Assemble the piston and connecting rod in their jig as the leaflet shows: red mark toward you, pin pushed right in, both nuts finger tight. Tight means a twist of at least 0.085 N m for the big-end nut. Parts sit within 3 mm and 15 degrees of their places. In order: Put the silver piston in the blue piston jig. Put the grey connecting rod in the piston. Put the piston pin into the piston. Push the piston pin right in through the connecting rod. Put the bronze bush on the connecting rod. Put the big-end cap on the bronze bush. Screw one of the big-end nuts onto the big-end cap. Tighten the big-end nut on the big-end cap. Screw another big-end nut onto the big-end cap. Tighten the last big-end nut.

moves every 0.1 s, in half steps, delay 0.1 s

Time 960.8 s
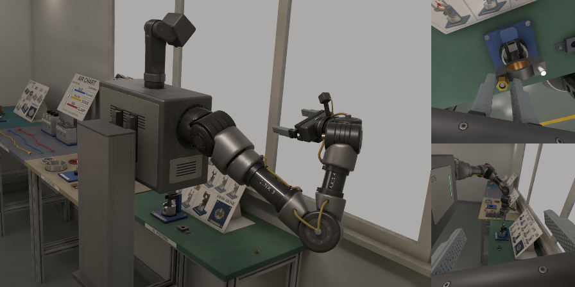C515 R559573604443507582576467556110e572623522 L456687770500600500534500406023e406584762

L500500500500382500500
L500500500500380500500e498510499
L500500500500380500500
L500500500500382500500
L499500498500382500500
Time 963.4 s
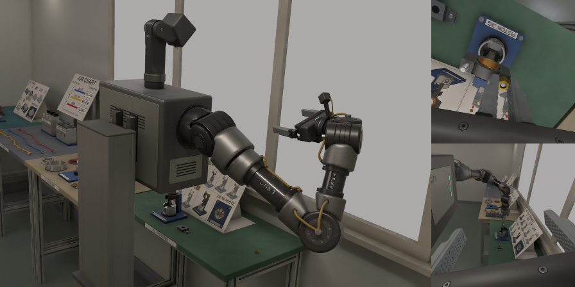C515 R559573604443507582576467556110e572623523 L456687770500600500422500563013e402593761

hold
hold
L500500500500544500500e502492501
L500500500500590500500
L500500500500612500500
L499500498500614500500
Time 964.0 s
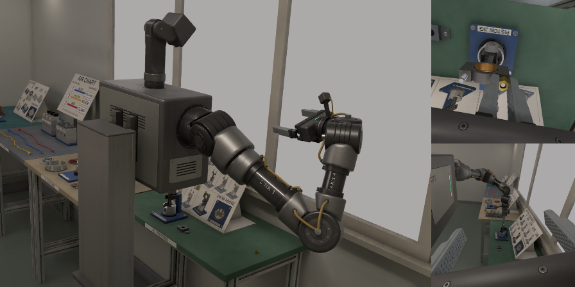C515 R559573604443507582576467556110e572623522 L456687770500600500462500592013e403591761

L499500498500614500500e505488503
L500500500500614500500
L500500500500614500500
L500500500500616500500
L498500501500616500500
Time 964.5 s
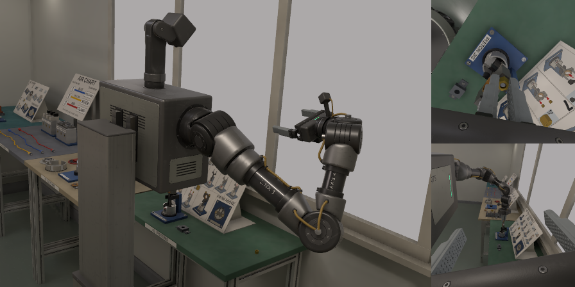C515 R559573604443507582576467556110e572623522 L456687770500600500558500582013e403589761

L498500501500614500500e509486503
L500500500500614500500
L500500500500616500500
L500500500500614500500
L500500500500614500500
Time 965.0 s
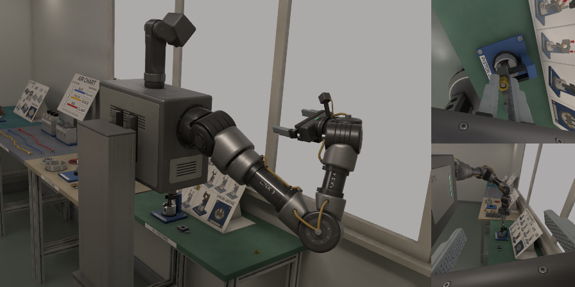C515 R559573604443507582576467556110e572623522 L456687770500600500600500495013e404587762

L500500500500614500500
L500500500500616500500e507486502
L500500500500614500500
L500500500502614499500
L500500500502614499500
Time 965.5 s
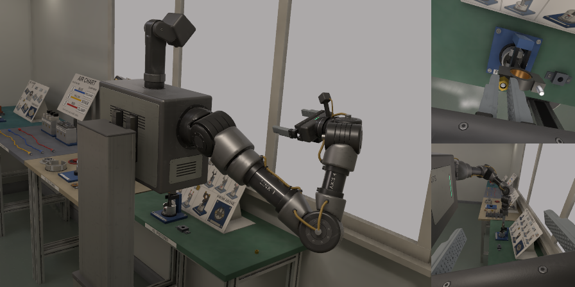C515 R559573604443507582576467556110e572623523 L456687770500600500549500413013e406584762

L498500501500614500500e504486501
L498500501500614500500
L498500501500616500500
L500500500500614500500
L500500500500614500500e509486501
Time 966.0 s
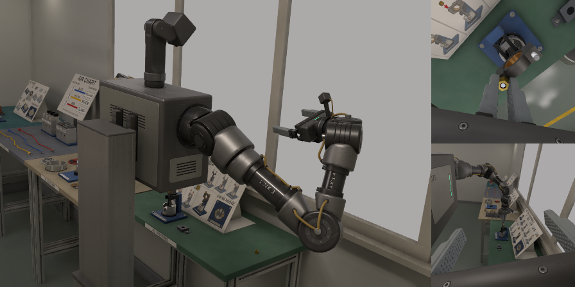C515 R559573604443507582576467556110e572623522 L456687770500600500453500412013e407582763

L500500500500616500500
L500500500500608500510
L500500500500570500500
L500500500500528500500
hold
